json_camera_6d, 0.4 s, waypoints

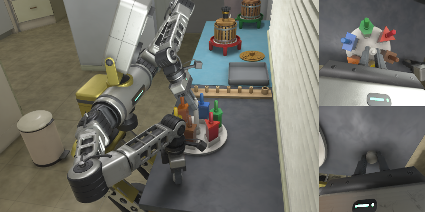R 60 232 1001, 10 83 55, 12 54 -83, 31. L 130 -4 1107, 52 77 37, -24 55 -80, 17. Base. Camera 765, -10 -83 -55
{"right": {"position": [0.060, 0.232, 1.001], "rotation": [0.988, -0.146, 0.044, 0.117, 0.539, -0.834], "gripper": 0.031}, "left": {"position": [0.130, -0.004, 1.107], "rotation": [0.820, -0.322, -0.473, -0.244, 0.551, -0.798], "gripper": 0.017}, "base": [0.000, 0.000, 0.000]}

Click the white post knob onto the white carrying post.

{"right": {"position": [0.058, 0.204, 0.985], "rotation": [0.987, -0.153, 0.049, 0.124, 0.534, -0.837], "gripper": 0.021}, "left": {"position": [0.130, -0.003, 1.107], "rotation": [0.825, -0.308, -0.474, -0.249, 0.555, -0.794], "gripper": 0.036}, "base": [0.000, 0.000, 0.000]}
